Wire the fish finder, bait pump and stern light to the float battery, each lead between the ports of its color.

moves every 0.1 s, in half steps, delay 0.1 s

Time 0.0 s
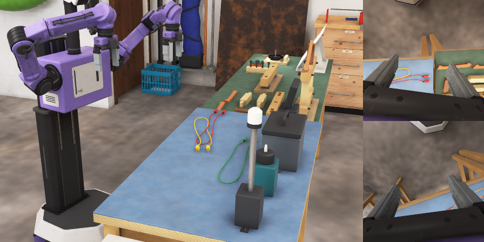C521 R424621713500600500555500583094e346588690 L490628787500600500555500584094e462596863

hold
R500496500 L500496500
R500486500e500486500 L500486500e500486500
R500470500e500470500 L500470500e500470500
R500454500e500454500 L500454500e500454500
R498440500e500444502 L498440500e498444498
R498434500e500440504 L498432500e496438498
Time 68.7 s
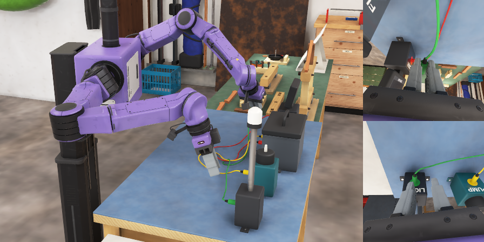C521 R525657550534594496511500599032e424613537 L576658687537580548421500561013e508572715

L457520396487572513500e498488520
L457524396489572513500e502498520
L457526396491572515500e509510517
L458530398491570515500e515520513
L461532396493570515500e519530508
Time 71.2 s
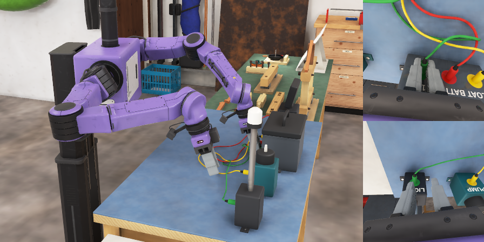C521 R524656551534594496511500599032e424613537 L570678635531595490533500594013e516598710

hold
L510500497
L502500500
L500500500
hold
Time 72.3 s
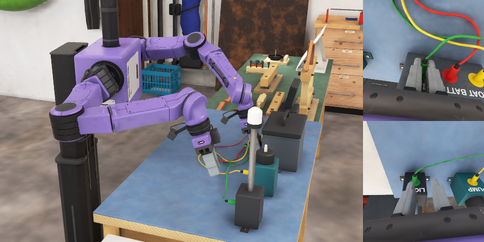C521 R525657550534594496511500599032e424613537 L571678635532594489534500594013e516597710

hold
L496500502500502500519
hold
hold
hold
L492486503
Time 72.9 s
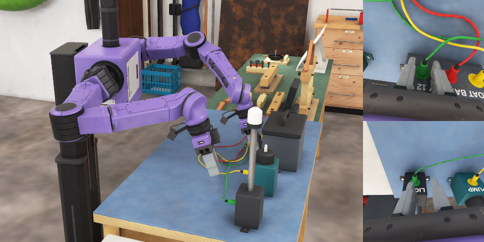C521 R525657550534594496511500599032e424613537 L571678635532594488534500594032e516597711

L475460510e500464524
L452436518500500500540e499442540
L430420526500500500540e492420551
L413414531500500500532e485414555
L407414534e477410556
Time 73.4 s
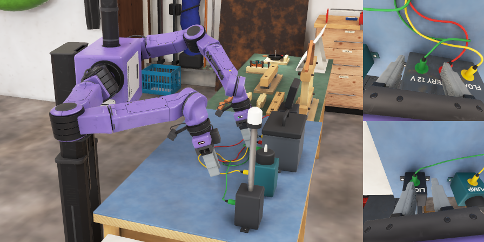C521 R525657550534594497511500599032e424613537 L563668638532594488534500594086e515585718

L403416536e471416556
L401418536e465418553
L417432531e468436542
L446456522e480460526
hold
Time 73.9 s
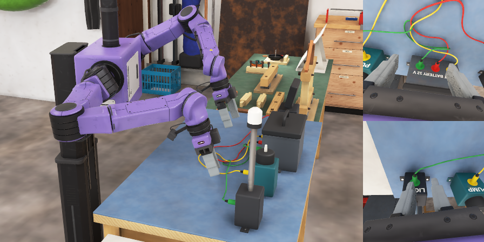C521 R525657550534594497511500599032e424613537 L544652644533594488534500594094e509570728

hold
hold
hold
hold
hold
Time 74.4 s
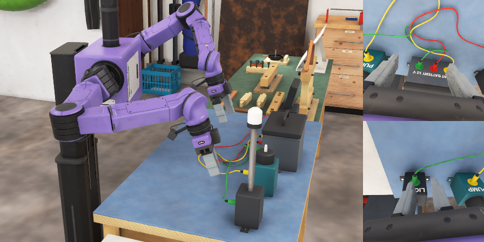C521 R525657550534594496511500599032e424613537 L543650645532594488534500594094e509570729

hold
hold
hold
hold
hold
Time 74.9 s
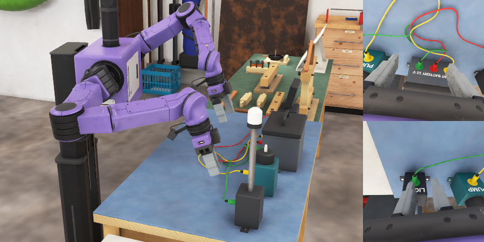C521 R525657550534594496511500599032e424613537 L543650645532594488534500594094e509570729

hold
hold
hold
hold
hold
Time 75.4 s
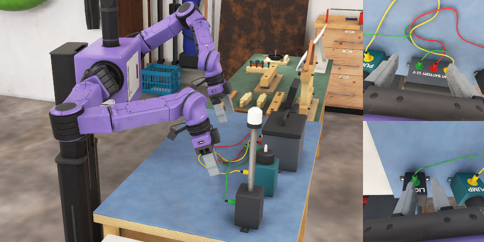C521 R525657550534594496511500599032e424613537 L543650645532594488534500594094e509570729

done
